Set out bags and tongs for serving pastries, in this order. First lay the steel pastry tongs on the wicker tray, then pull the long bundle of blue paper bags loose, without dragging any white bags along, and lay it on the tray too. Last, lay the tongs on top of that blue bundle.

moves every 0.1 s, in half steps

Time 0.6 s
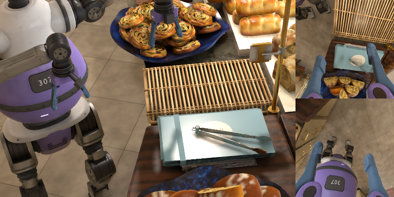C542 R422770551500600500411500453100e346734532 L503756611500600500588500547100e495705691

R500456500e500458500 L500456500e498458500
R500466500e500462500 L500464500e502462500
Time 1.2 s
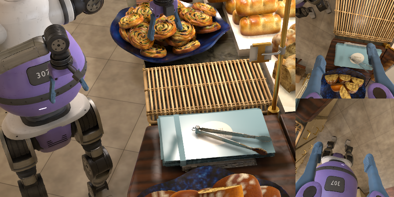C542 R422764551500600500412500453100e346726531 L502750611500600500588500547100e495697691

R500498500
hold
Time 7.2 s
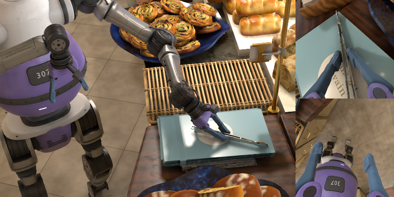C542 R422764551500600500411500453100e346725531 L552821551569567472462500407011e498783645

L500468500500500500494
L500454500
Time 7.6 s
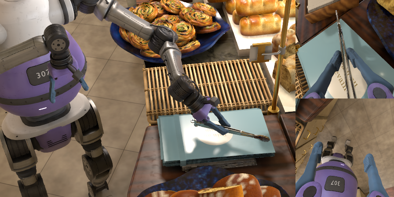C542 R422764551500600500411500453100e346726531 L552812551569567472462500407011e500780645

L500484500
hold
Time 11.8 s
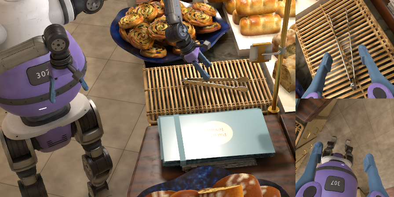C542 R422764551500600500411500453100e346726531 L544821642555583490483500402065e501717701

L510556501
L504544501
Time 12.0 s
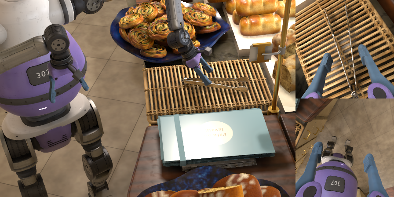C542 R422764551500600500411500453100e346726531 L545828642555583490482500402065e503723701

L500534500500500500500
L498526500
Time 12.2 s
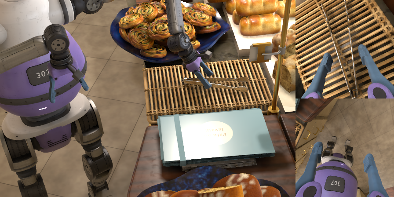C542 R422764551500600500411500453100e346726531 L545832642555583490482500402065e504728701

L500514500
hold
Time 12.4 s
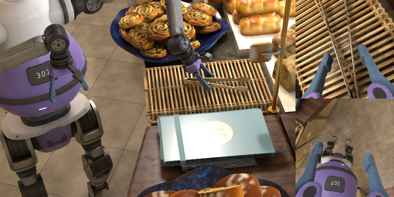C542 R422764551500600500411500453100e346726531 L545834642555583490482500402065e504729701

hold
L500500500500500500460
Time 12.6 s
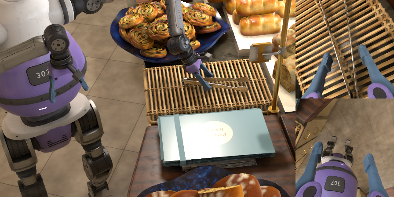C542 R422764551500600500411500453100e346726531 L545834642555583490482500402065e504729701

L500500500500500500460
L500500500500500500460
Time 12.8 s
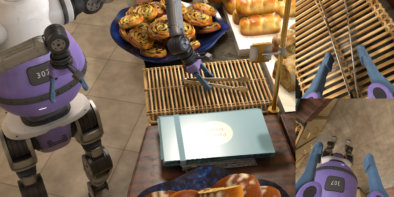C542 R422764551500600500411500453100e346726531 L546834642555583490482500402049e504730701

L500500500500500500460
L500500500500500500463
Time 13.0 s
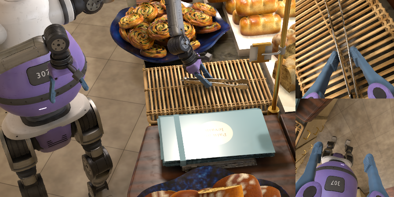C542 R422764551500600500411500453100e346726531 L546834642555583490482500402027e504730701

hold
hold
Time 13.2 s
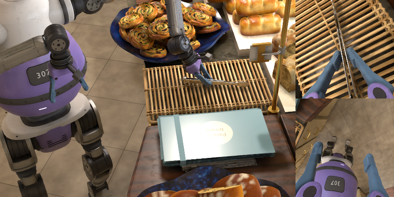C542 R422764551500600500411500453100e346726531 L546834642555583490482500402012e504730701

hold
L500496500
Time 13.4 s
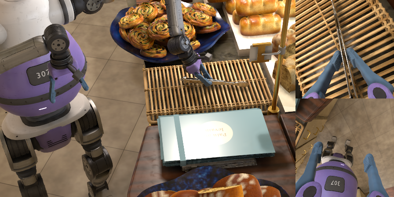C542 R422764551500600500411500453100e346726531 L546834642555583490482500402011e504730701

L500476500
L500454498
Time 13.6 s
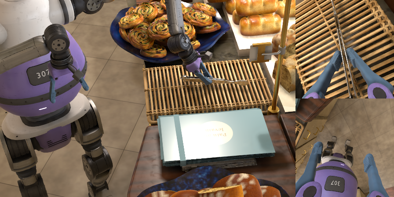C542 R422764551500600500411500453100e346726531 L545832642555583490482500402011e504727701

L500446500
L498454500
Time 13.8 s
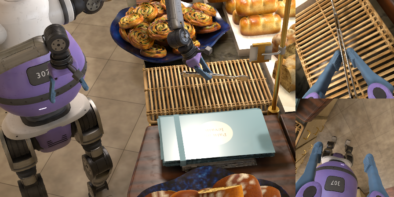C542 R422764551500600500411500453100e346725531 L545825642555583490482500402011e503721701

L500472500
hold
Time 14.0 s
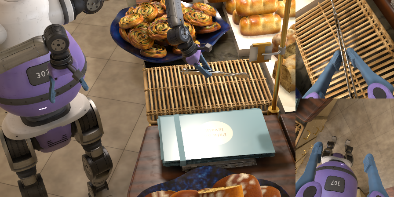C542 R422764551500600500411500453100e346726531 L545822642555583490482500402011e502718701

hold
hold
L511500523500496500500
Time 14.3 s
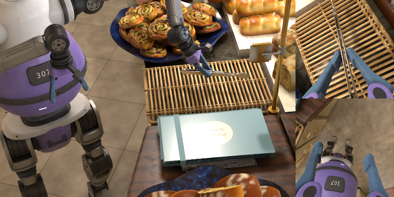C542 R422764551500600500411500453100e346726531 L545823642555583490482500402011e502718701

L521500550500492500500
L530498573500490500500
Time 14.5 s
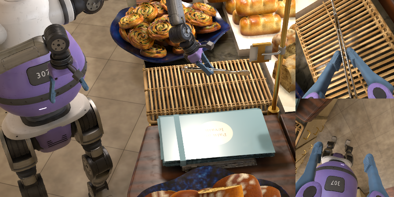C542 R422764551500600500411500453100e346726531 L548823647555583491485500401011e501715701

L536498588500488498500
L539498596500486498500
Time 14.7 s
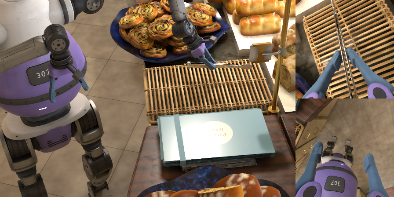C542 R422764551500600500411500453100e346726531 L552823657556583494489500401011e499711701

L537502594502486500500
L533512580502488500500
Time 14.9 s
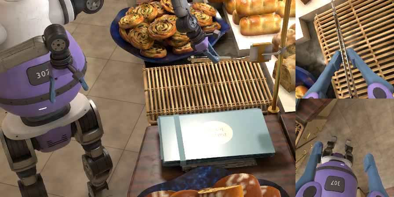C542 R422764551500600500411500453100e346726531 L556823668556583497494500400011e498709702

L527522563500490500500
L515534538
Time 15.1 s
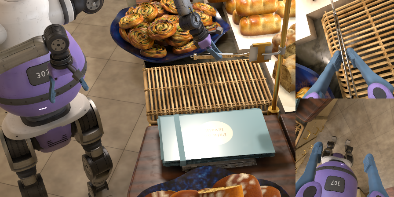C542 R422764551500600500411500453100e346726531 L559825675556583499498500400011e498710703

L504540516
L500538502
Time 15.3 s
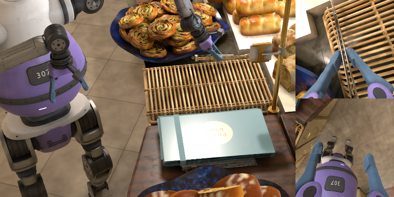C542 R422764551500600500411500453100e346726531 L560829677556583499499500400011e499714704

L500532500502498498500
L500518498
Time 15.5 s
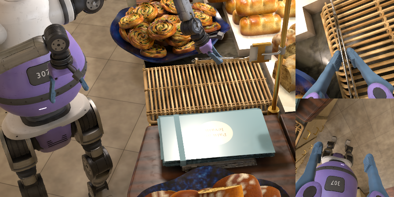C542 R422764551500600500411500453100e346726531 L560834677556583500499500400011e500718704

hold
L500500500
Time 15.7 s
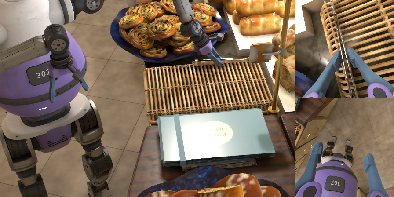C542 R422764551500600500411500453100e346726531 L560834677556583500500500400011e500719704

hold
L500500500500500500540
L500500500500500500540
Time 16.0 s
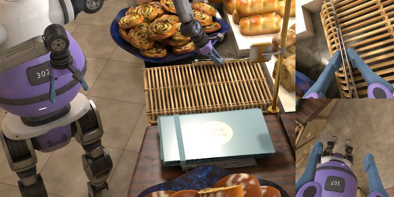C542 R422764551500600500411500453100e346726531 L560834677556583500499500400011e500719704

L500500500500500500540
L500500500500500500540
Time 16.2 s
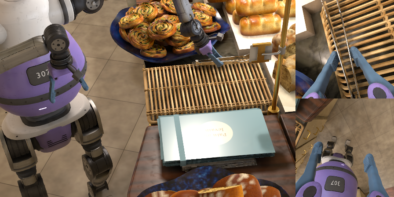C542 R422764551500600500411500453100e346725531 L560834677557583500499500400040e500719704

L500502500500500502526
hold
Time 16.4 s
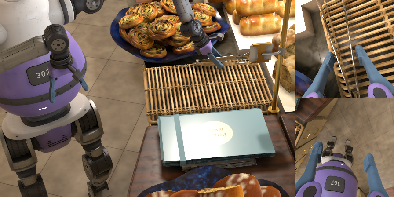C542 R422764551500600500411500453100e346726531 L560834677556583500500500400054e500719704

L500496500
L500474500
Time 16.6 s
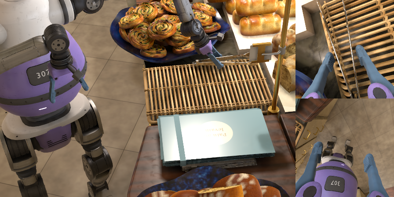C542 R422764551500600500411500453100e346726531 L560833677556583500499500400054e500719704

L498446500
L488422500e471430498
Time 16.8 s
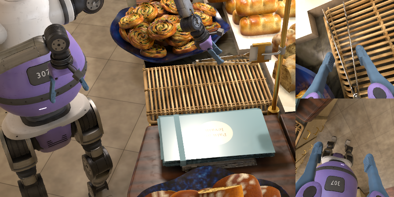C542 R422764551500600500412500453100e346726531 L559826677556583500500501400054e499713703

L479408497498500500500e459418497
L469408482492498497500e453420498
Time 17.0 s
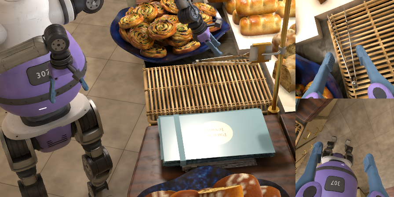C542 R422764551500600500411500453100e346726531 L558818677556583500500500400054e494704703

L460420461485496496500e453436508
L453448438477494495500
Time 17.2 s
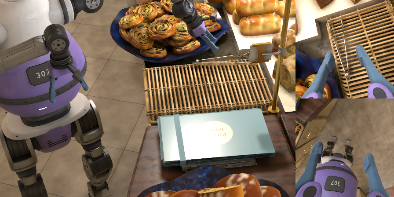C542 R422764551500600500411500453100e346725531 L552807671558581495502492400054e489696704

L451474420471492492500
L452492412466490490500
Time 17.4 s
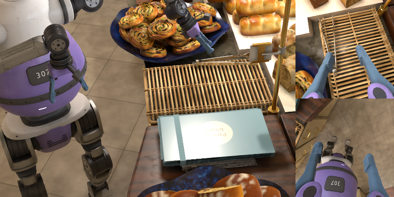C542 R422764551500600500411500453100e346725531 L546805661561578487505480402054e486698710

L455502407464490491500
L455504405464490489500
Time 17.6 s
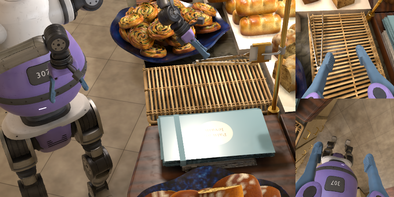C542 R422764551500600500411500453100e346725531 L541805651565573479507467406054e487705714

L453500407466490488500
L453500409466490490500
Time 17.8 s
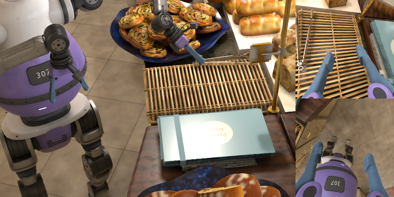C542 R422764551500600500411500453100e346725531 L536805641569567473510454411054e490713716

L453500409464490491500
L451502408464490491500
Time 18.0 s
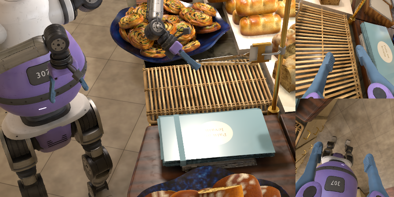C542 R422764551500600500411500453100e346725531 L530805630572561467511442419054e495722714

L450504412466490490500
L446506416466488490500
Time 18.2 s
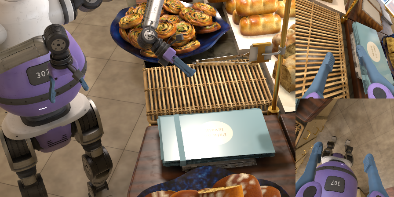C542 R422764551500600500411500453100e346725531 L526806623575555463512434425054e500732709

L442506417466486490500
L437508422467486492500
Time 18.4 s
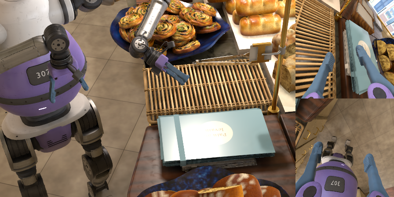C542 R422764551500600500411500453100e346725531 L518806611580546460513422438054e505745701

L433512424467484492500
L430516429467484494500
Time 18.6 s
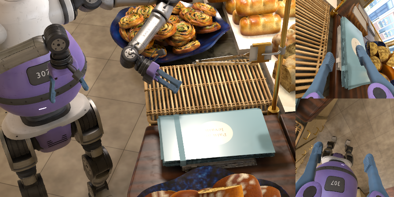C542 R422764551500600500411500453100e346725531 L510808603583538460515415450054e507759692

L424518432467484496500e486618395
L419520436469482496500
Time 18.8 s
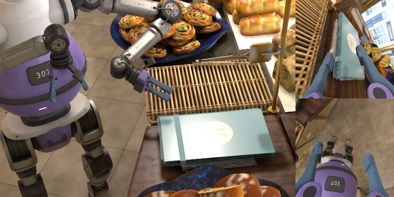C542 R422764551500600500411500453100e346725531 L502810596586532461517409462054e506772680

L415520439469480496500
L415522441469482498500e428616413
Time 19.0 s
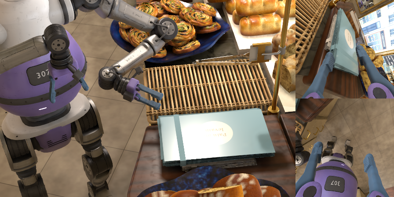C542 R422764551500600500411500453100e346725531 L495812591589528463518406471054e501785668

L422526442469484498500e405618440
L447536451473486494500e405600466
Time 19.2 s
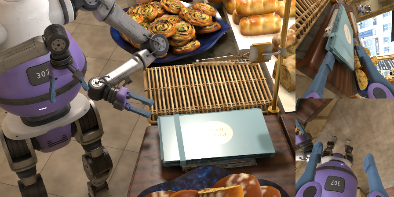C542 R422764551500600500411500453100e346726531 L484815583592522467518403487054e490798661

L474546459479488491500e421570484
L504546471487496490500e448540503
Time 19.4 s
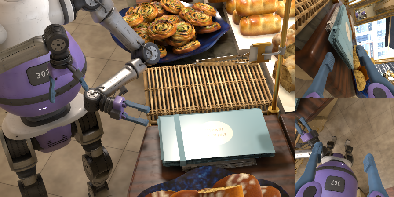C542 R422764551500600500411500453100e346726531 L483821579594516470515401494054e481806659

L522538485493500491500e474520518
L520522495497502494500e492508515
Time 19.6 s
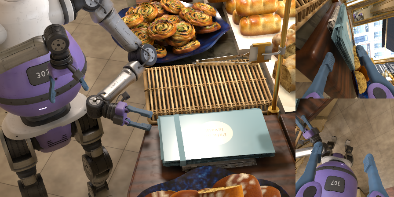C542 R422764551500600500411500453100e346725531 L485824578595512470511401496054e477809660

hold
hold
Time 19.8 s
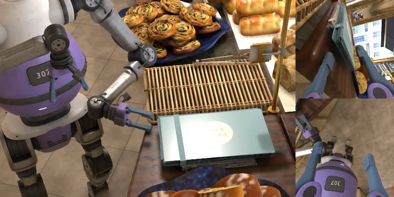C542 R422764551500600500411500453100e346726531 L486825578594512469511401496054e477809661

hold
L515510494500500500488e495504507
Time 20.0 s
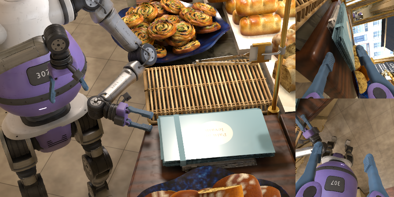C542 R422764551500600500411500453100e346726531 L486825577594512469511401496054e477809661

L531518488e489508512
L539514487e497502508
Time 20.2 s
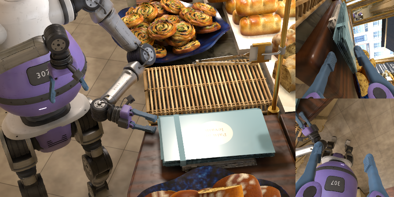C542 R422764551500600500411500453100e346726531 L490827576595512469511401496042e476810662

L541506486500500502500
L541502486
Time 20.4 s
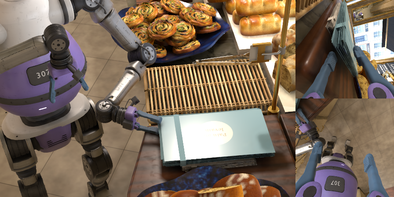C542 R422764551500600500411500453100e346725531 L494827575594512470511401496042e477809663

L539500489
L537500489
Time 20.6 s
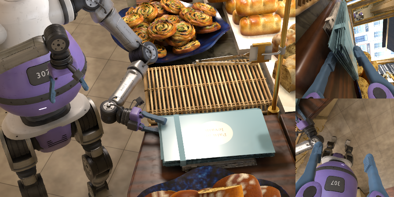C542 R422764551500600500411500453100e346725531 L499827573594512470512401496042e478808662

L533500490
L519500493
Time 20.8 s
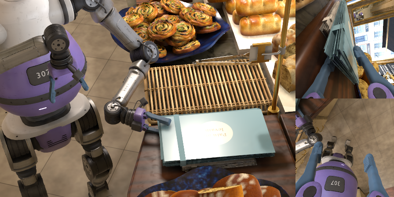C542 R422764551500600500411500453100e346725531 L502827572594512470512401496042e480807662

hold
hold
L500500500
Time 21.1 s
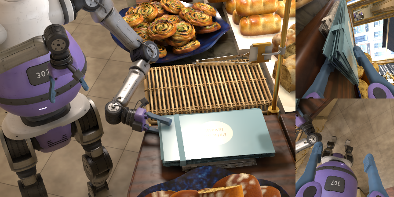C542 R422764551500600500411500453100e346725531 L502827572594512469512401496042e480807662

L500500500500500500460
L500500500500500500460
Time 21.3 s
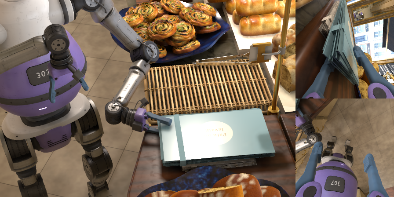C542 R422764551500600500411500453100e346725531 L503827572594512469512401496041e480807662

L500500500500500500460
L500500500500500500465
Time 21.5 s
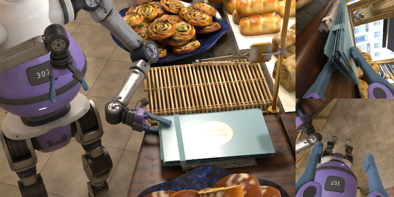C542 R422764551500600500411500453100e346726531 L503828572594512469512401496025e480807662

hold
hold
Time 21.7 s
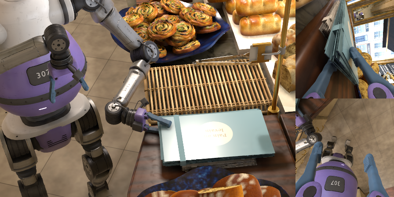C542 R422764551500600500411500453100e346726531 L503828572594513469512401496024e480807662

L500496500500500498500
L500492500499500492500
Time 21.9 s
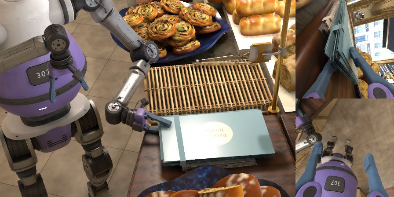C542 R422764551500600500411500453100e346725531 L503827572594512469512401496024e480807662

L500484500496500486500
L500480500496500484500
